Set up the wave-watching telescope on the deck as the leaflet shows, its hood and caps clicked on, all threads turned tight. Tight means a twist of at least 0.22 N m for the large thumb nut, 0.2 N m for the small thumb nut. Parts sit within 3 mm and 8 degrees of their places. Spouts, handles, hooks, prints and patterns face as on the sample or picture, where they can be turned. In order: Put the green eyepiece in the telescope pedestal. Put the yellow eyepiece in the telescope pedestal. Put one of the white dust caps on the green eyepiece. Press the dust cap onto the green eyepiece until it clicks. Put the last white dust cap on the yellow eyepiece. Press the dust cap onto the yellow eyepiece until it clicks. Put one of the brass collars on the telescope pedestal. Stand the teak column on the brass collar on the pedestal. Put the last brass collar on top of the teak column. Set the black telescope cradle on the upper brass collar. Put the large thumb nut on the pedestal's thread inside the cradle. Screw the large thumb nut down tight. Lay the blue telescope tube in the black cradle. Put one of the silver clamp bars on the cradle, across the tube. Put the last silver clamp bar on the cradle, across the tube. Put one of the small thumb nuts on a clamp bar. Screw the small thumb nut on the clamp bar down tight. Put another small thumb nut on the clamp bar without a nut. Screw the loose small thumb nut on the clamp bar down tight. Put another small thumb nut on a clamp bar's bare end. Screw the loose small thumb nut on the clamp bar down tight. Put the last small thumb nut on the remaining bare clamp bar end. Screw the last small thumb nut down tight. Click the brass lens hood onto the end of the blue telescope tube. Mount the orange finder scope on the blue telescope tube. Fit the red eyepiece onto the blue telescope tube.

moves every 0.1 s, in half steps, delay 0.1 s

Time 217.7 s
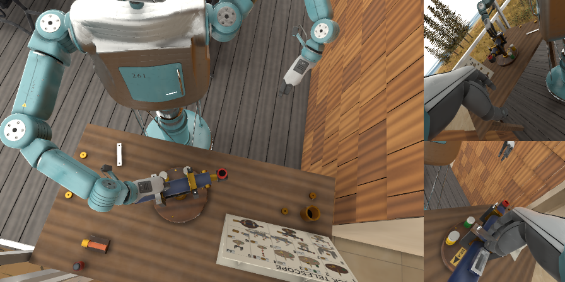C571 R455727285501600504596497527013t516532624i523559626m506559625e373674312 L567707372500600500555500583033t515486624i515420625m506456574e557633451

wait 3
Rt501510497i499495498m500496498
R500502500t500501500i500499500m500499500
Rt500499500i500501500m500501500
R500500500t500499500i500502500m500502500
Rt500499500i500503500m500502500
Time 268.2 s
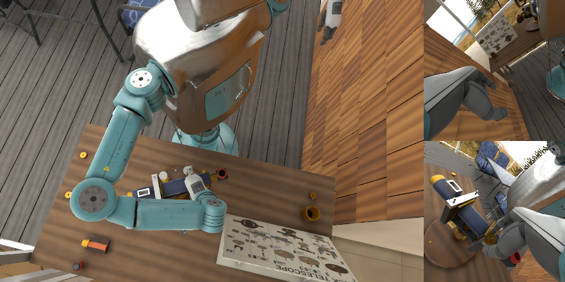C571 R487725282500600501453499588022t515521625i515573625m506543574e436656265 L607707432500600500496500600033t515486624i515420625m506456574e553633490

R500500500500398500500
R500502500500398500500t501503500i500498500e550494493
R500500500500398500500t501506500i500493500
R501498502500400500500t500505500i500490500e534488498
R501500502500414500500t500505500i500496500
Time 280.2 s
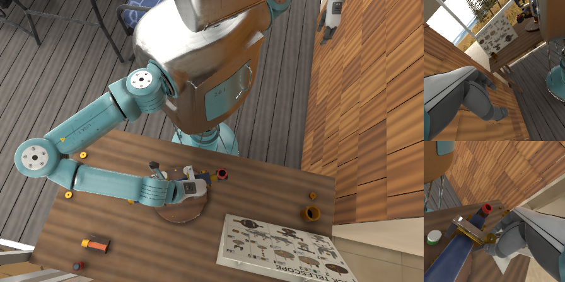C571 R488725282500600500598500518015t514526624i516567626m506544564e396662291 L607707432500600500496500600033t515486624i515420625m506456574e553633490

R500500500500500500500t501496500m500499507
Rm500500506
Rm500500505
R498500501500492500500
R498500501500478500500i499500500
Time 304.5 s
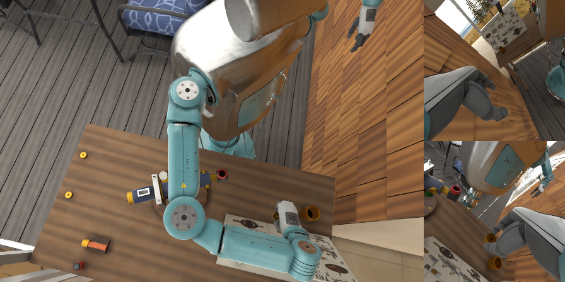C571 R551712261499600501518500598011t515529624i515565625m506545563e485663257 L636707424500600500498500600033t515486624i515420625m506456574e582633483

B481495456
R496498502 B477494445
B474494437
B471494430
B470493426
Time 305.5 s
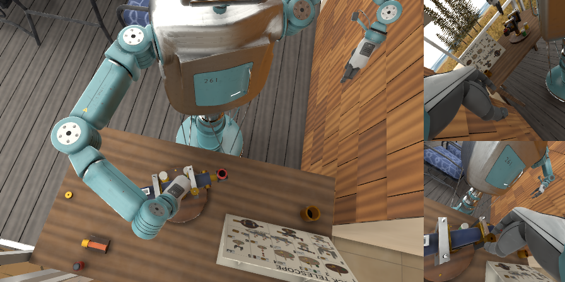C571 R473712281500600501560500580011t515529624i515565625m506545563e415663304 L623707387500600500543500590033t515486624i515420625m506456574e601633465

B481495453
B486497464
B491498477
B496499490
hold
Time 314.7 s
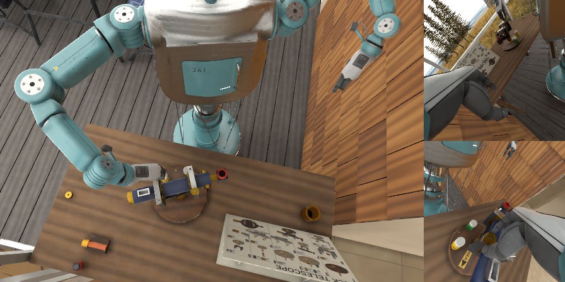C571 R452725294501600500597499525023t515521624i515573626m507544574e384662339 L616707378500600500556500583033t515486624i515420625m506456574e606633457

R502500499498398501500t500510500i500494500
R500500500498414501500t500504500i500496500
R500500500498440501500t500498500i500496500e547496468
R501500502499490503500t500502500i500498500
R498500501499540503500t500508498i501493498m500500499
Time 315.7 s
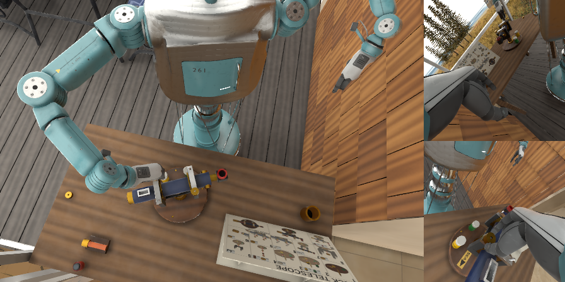C571 R453725294500600500596501527011t513528624i516564625m507544571e386662337 L616707378500600500556500583033t515486624i515420625m506456574e606633457

R499500503501594497500t505514496i502487496m500500497e461476546
R502500504499586498500t504515496i502486496m500500497
R502500505499580498500t504516495i502484495m500500497
R502500505499576498500m500500497e489506518
R504500505500576500500t505516495m500500497
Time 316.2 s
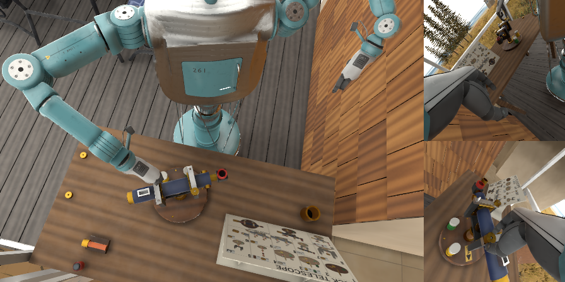C571 R452725294500600500582500443010t513529624i515564625m507544565e377658348 L616707378500600500556500583033t515486624i515420625m506456574e606633457

R504500505500582500500
R506500504499588498500
R505498502499598498500
R505498502499608498500e550514440
R507498501498614501500
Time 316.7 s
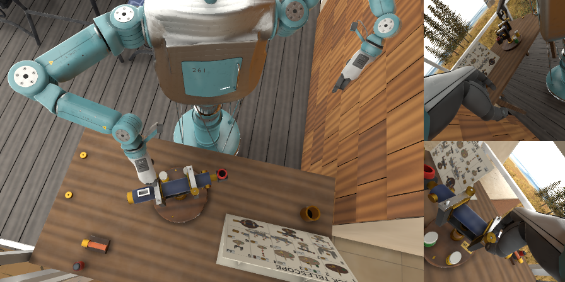C571 R452725294500600501518501402010t513529624i515564625m507544563e379662345 L616707378500600500556500583033t515486624i515420625m506456574e606633457

R507498501498616501500e582512419
R506498499498616501500t506516496m500501500
R508498499500614500500t506515496i502486496e592498432
R508498499500600500500t503507499i501494499e583474445
R505498498498580501500t500499500i500500499m500499500e570460460
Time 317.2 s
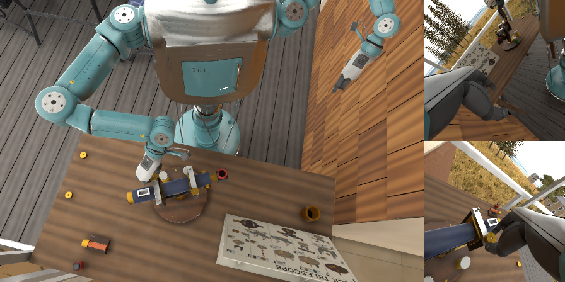C571 R452725295501600501427502432010t513529624i515565625m507545563e398665328 L616707378500600500556500583033t515486624i515420625m506456574e606633457

R505498498498550501500i500501500e547470477
R503498497498522501500t500498500i500501500
Rt500498500i500501500
Rt500496500i500502500
R502500499500500500500t501494500i500505500m500499505
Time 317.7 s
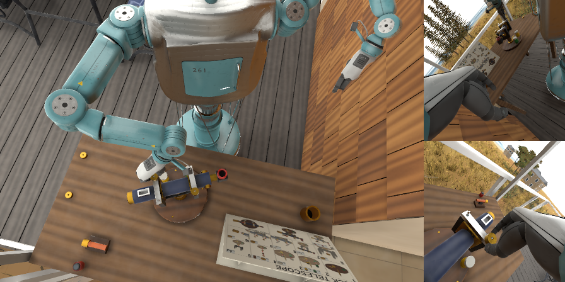C571 R452725294501600500410500457014t512527624i515568625m507544563e408659322 L616707378500600500556500583033t515486624i515420625m506456574e606633457

Rt502495500m500500506
Rm500500506
R500500500500496500500m499500506
R500500500500482500500t501499500m499500505e495480502
R500500500500462500500m500500502e482468508
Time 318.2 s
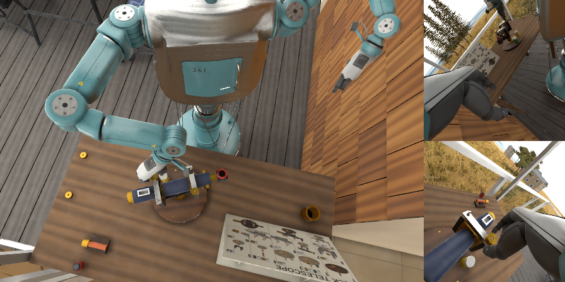C571 R453725294501600500411501455022t514521624i515573625m506543571e408659322 L616707378500600500556500583033t515486624i515420625m506456574e606633457

R498500501500432500500m500500502
R498500501500408500500
R498500501500398500500
R500500500500396500500m500501501
R500500500500394500500e417492568
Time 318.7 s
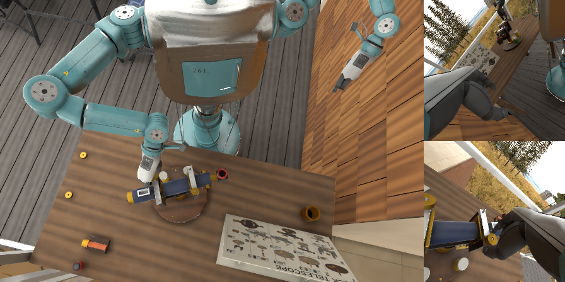C571 R453725294500600500453500412022t515521624i515573625m506543574e396654329 L616707378500600500556500583033t515486624i515420625m506456574e606634457

R500500500499394498500
R501500502499396498500
R498500501499400498500e456488553
R499500498501412497500
R499500498501426497500
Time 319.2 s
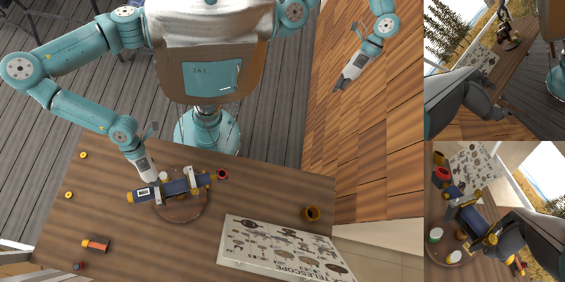C571 R453725295500600500549500413023t515521624i515573625m506544574e379652345 L616707378500600500556500583033t515486624i515420625m506456574e606634457

R499502498500432500500
R498498496498436501500
R501498497498438501500e499516494
R502500499500440500500e498542496
R498502501502430499500e507554486
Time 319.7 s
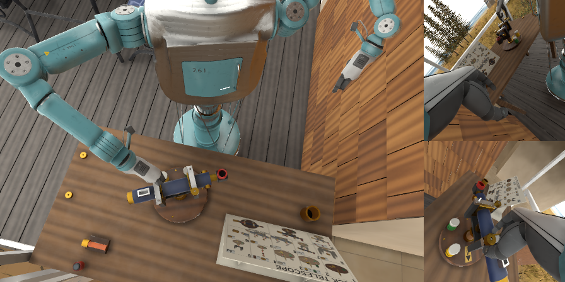C571 R453725294500600500589500454023t515521624i515573625m506544574e379650346 L616707378500600500556500583033t515486624i515420625m506456574e606633457

R500500500500416500500
R503500501499404498500
R503500501499398498500
R503498501499396498500t500504500i500495500
R500500500500394500500t500510500i500490500
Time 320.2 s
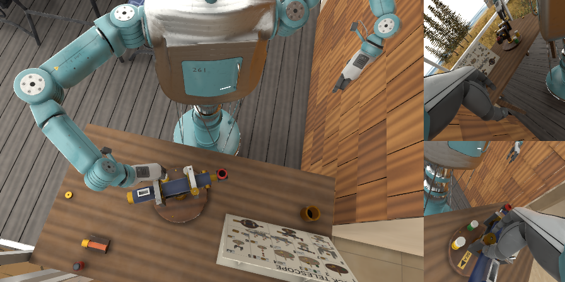C571 R453725294501600500595499530023t515521624i515573625m506544574e385660338 L616707378500600500556500583033t515486624i515420625m506456574e607633457

R500500500498402501500t501503500i501497500e573502443
R500500500498418501500t500499500i500499500
R500500500499454503500t500498500i500496500
R498500501501506502500t500506499i500492498m500500499
R498502501501554502500t501513497i502487496m500500497
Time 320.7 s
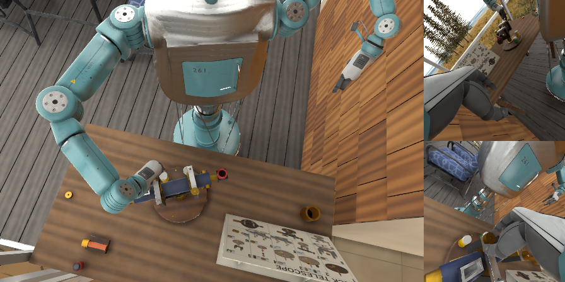C571 R453725294501600500558499581015t515524624i515566626m506544574e400661326 L616707378500600500556500583033t515486624i515420625m506456574e606633457

R498500501501590502500t500499500i500499500m500499500e432492548
R497500499500608500500t501504499i501495499
R498500501500616500500t502510498i501488497m500500498
R498500501500610500500t503516496i503483495m500500497e434480567
R498500501500598500500m500500497e455470551
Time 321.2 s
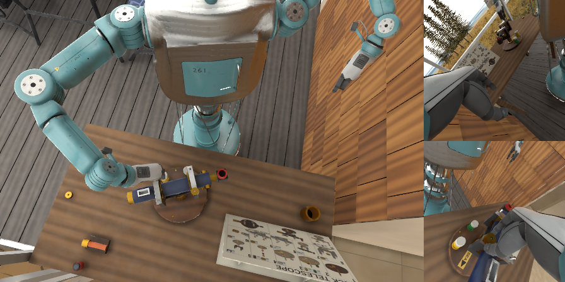C571 R453725294500600500598500521012t514527624i515564625m506543573e385660337 L616707378500600500556500583033t515486624i515420625m506456574e606634457

R498500501500586500500t504516496m500500497
R499500503499578498500t504515496m500500497
R500500504499572498500i501484494m500500497e487476519
R500500504499568498500m500500497
R502500505500568500500
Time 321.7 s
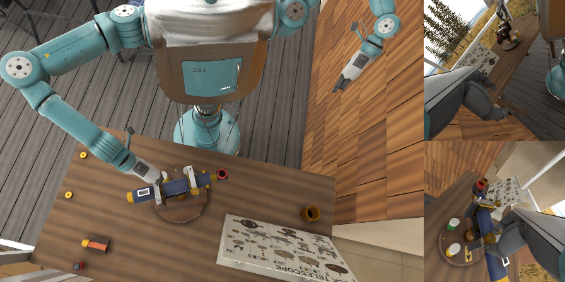C571 R452725294500600500586500449011t514528624i516563625m507543568e378654347 L616707378500600500556500583033t515486624i515420625m506456574e607633457

R502500505500574500500t505515496m500500497
R502500504500580500500e510508484
R503498503499586498500
R503498503499598498500i503484495m500501498
R505498502499610498500e564508432
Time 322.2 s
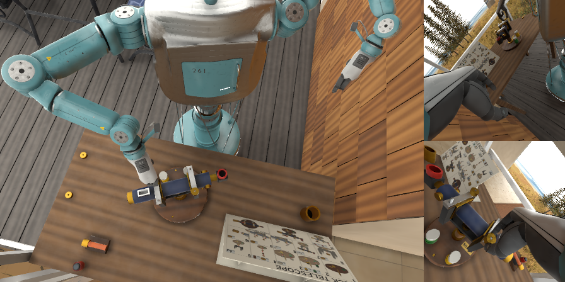C571 R452725294500600501527501404011t514528624i515563625m507543564e379655345 L616707378500600500556500583033t515486624i515420625m506456574e606634457

R505498502500616500500
R505498502498616501500e588506423
R507498501498616501500
R507498501498610501500t503510498i501489497
R506498499500590500500t501502500i500497500e572500461
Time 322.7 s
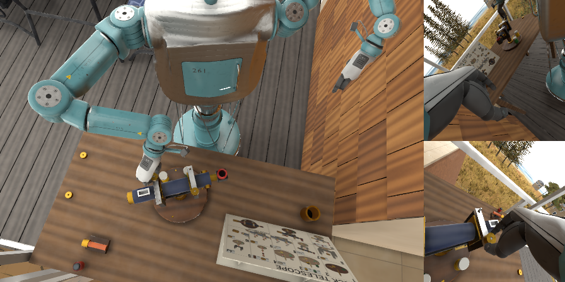C571 R452725294501600500433501426011t514528624i516564625m507544563e397657328 L616707378500600500556500583033t515486624i515420625m506456574e606634457

R506498499500566500500t500499500i500501500e556476473
R506498499500536500500t501498500
Rt501498500i501501499
Rt501497500i501500499
R500500500t500495500i500504499m500499503
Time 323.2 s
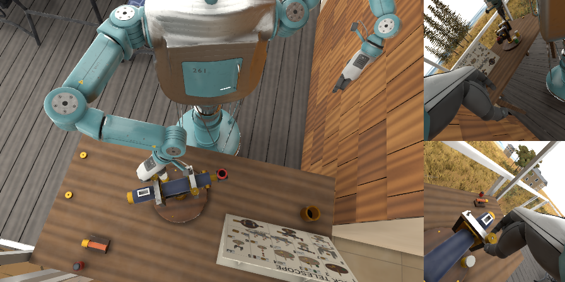C571 R453725294501600500410501457015t514526624i515568626m507544563e409656322 L616707378500600500556500583033t515486624i515420625m506456574e606634457

Ri500506500m500499506
Rt500497500m500498507
Ri500502500m500500506
Rm500501505
Rm500501504
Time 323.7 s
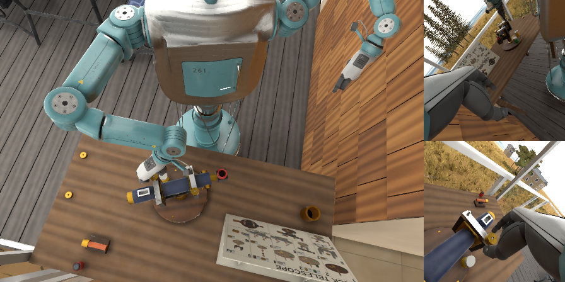C571 R453725294501600500410501457022t514521624i516573625m507543571e409656322 L616707378500600500556500583033t515486624i515420625m506456574e606634457

R498500501
hold
hold
hold
R500500500500486500500
